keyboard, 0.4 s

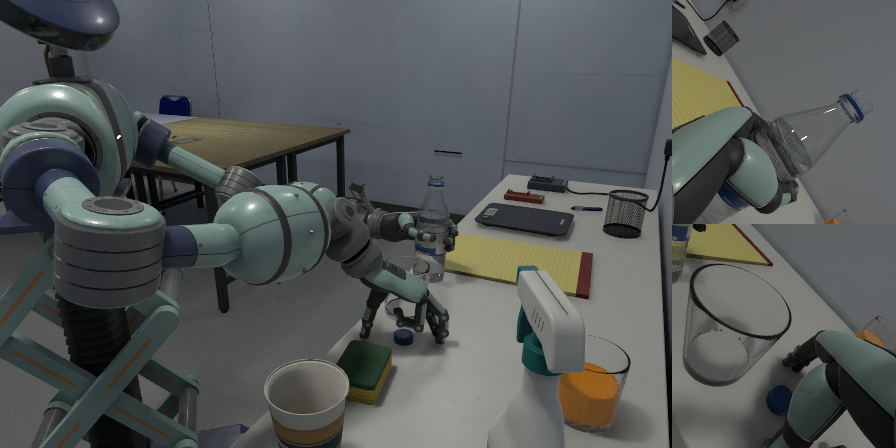R 96 438 669, 1 100 0, 100 -1 -8, 96, tips 15 -12 123, 24 104 125, 6 106 125, -10 40 66. L 184 347 850, 32 0 -95, -95 -2 -32, 23, tips 16 -34 122, 21 -79 125, 4 -65 122, -12 -72 120. Camera 451, -1 35 94, 100 2 0

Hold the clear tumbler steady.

R> r15 i2 e1 l1 L> x15
